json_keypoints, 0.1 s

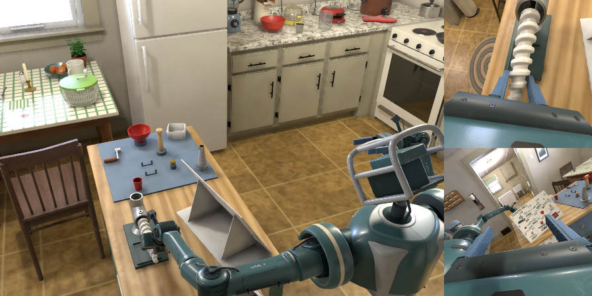R 386 -159 411, 24 97 -7, 93 -25 -28, 110. L 483 626 113, 57 18 -80, 1 -98 -22, 36. Base. Camera -642 797 1248, 78 -31 -54, -37 -93 0
{"right": {"points": [357.5, -275.6, 418.9, 325.4, -143.3, 428.8, 446.0, -175.2, 392.3]}, "left": {"points": [415.6, 603.7, 209.8, 483.7, 598.1, 107.2, 483.3, 653.1, 119.4]}, "base": [0.0, 0.0, 0.000]}

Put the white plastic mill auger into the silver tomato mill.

{"right": {"points": [357.4, -275.6, 419.0, 325.3, -143.3, 428.9, 445.9, -175.3, 392.3]}, "left": {"points": [426.3, 604.3, 201.9, 500.3, 616.0, 107.6, 499.9, 636.4, 112.1]}}
